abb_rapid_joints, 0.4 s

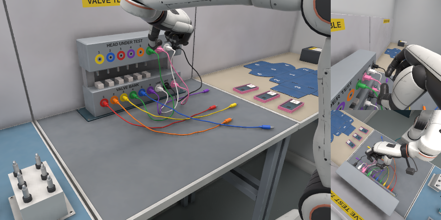R joints -20 8 91 -87 86 101, 703 9 1107, 56 -17 -81, 11 -96 27, 9, tips 25 45 155, 25 89 156, 9 62 105, -14 57 94, -30 55 84. Torso joints 357. Base. Camera -83 460 1312, 77 -45 -45, -50 -87 1
MoveAbsJ [-20.4,7.6,90.6,-87.3,86.2,101.0], vmax, fine, tool0;
g_MoveTo 8.7;
Set_thumb [24.6,45.0,154.6];
Set_index [25.1,88.5,156.5];
Set_middle [9.3,61.5,105.2];
Set_ring [-13.8,57.4,93.8];
Set_little [-30.1,55.4,84.4];
Set_torso [357.3];
Set_base [0.0,0.0,0.0];

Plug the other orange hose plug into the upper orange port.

MoveAbsJ [-21.9,8.6,91.5,-92.4,113.8,104.9], vmax, fine, tool0;
g_MoveTo 9.0;
Set_thumb [24.7,45.1,154.6];
Set_index [25.2,88.7,156.6];
Set_middle [9.2,61.8,104.7];
Set_ring [-13.9,57.4,94.0];
Set_little [-29.7,55.4,84.5];
